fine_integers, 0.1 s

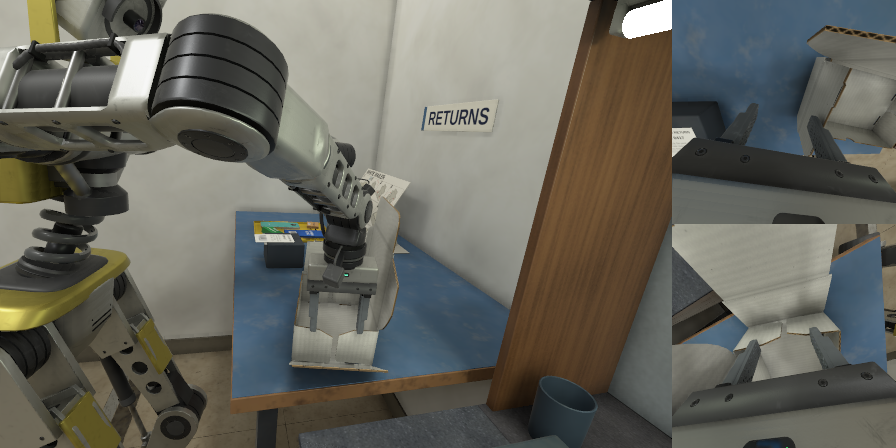R 463 -94 863, 2 6 -100, -100 4 -2, 69. L 464 186 923, 0 -2 -100, -4 -100 2, 69. Base. Camera 390 -602 1174, 10 96 -25, 99 -8 10
46326,-9356,86254,-21411,22267,423,6938,46383,18620,92264,31220,-584,-63,6949,0,0,0

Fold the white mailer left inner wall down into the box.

46201,-9493,85301,-21482,22327,476,6996,46453,15744,91864,31495,-588,-19,6960,9,-1,2
